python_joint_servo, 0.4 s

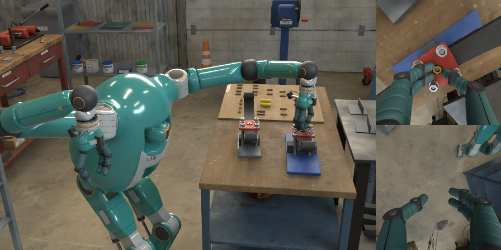R joints 115 136 -63 122 121 -108 -71, 267 -460 233, 0 0 -100, 0 100 0, 40, tips 0 -29 145, 12 28 146, -12 28 146. L joints 105 70 -60 69 -89 102 100, 607 360 126, -1 0 -100, 22 97 0, 14, tips 0 16 145, 12 -15 147, -12 -15 147. Torso joints 385. Base. Camera 1116 -1247 886, -50 76 -41, 84 54 -4
right.servo_j([2.005, 2.369, -1.104, 2.133, 2.110, -1.879, -1.232])
right.gripper.move(0.040)
right.move_thumb(0.000, -0.029, 0.145)
right.move_index(0.012, 0.028, 0.146)
right.move_middle(-0.012, 0.028, 0.146)
left.servo_j([1.833, 1.229, -1.049, 1.202, -1.557, 1.788, 1.751])
left.gripper.move(0.014)
left.move_thumb(0.000, 0.016, 0.145)
left.move_index(0.012, -0.015, 0.147)
left.move_middle(-0.012, -0.015, 0.147)
torso.move(0.385)
base.move(0.000, 0.000, 0.000)

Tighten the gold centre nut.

right.servo_j([2.005, 2.368, -1.103, 2.133, 2.110, -1.879, -1.231])
right.gripper.move(0.041)
right.move_middle(-0.012, 0.027, 0.146)
left.servo_j([1.823, 1.230, -1.050, 1.210, -1.559, 1.778, 1.757])
left.move_thumb(0.000, 0.016, 0.146)
left.move_index(0.012, -0.014, 0.147)
